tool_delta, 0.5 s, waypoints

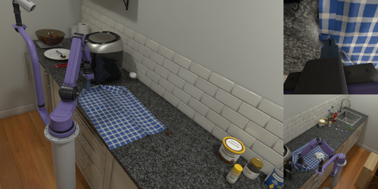R -281 785 1254, 0 100 0, 73 0 -68, 2. Camera 809, 9 53 84, 99 -16 0

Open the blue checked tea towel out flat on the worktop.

R498499490496503487498
